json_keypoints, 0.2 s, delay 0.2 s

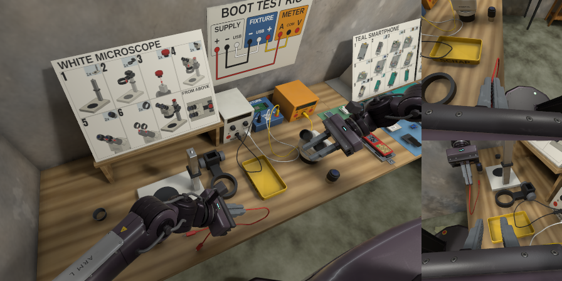R 401 -215 212, 12 82 -56, 99 -14 0, 29. L 353 31 126, 0 -78 -63, -100 0 0, 3. Base. Camera 129 204 762, 60 -24 -77, -38 -92 -1
{"right": {"points": [386.0, -313.5, 280.1, 376.4, -211.9, 212.3, 424.6, -218.9, 212.6]}, "left": {"points": [352.5, 124.6, 201.1, 341.6, 30.9, 126.0, 364.2, 31.0, 126.1]}, "base": [0.0, 0.0, 0.000]}

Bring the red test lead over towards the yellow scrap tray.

{"right": {"points": [386.4, -314.0, 279.8, 376.8, -212.4, 212.1, 425.0, -219.4, 212.2]}, "left": {"points": [358.3, 71.0, 151.7, 345.8, -18.5, 71.8, 370.5, -18.5, 71.7]}, "base": [0.0, -0.2, 0.000]}
